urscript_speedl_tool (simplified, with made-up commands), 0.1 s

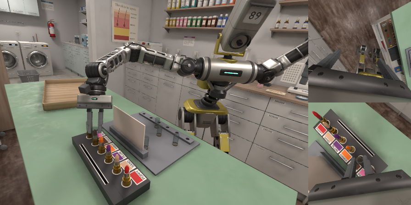R -180 308 470, 7 90 -42, -99 0 -16, 21. L 644 93 588, 0 100 0, -100 0 -6, 110. Base. Camera 398, 3 37 93, 100 -9 0

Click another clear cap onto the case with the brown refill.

right: speedl(in_tool([-0.009, -0.001, 0.030, 0.00, 0.00, 0.00]), a=5)
right: rq_move(254)
left: speedl(in_tool([0.000, 0.000, 0.000, 0.00, 0.00, 0.00]), a=5)
left: rq_move(0)
set_base([0.000, 0.000, 0.00])
